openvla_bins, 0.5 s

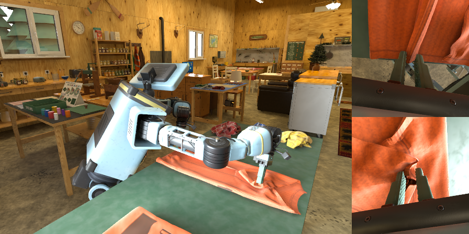R 369 278 907, -24 97 -4, -56 -17 -81, 19. L 18 176 1273, -12 99 13, -60 3 -80, 16. Base. Camera 1374, -2 -96 -29

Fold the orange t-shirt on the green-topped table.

125 129 124 132 129 124 0 125 128 125 132 129 126 7 128 128 128
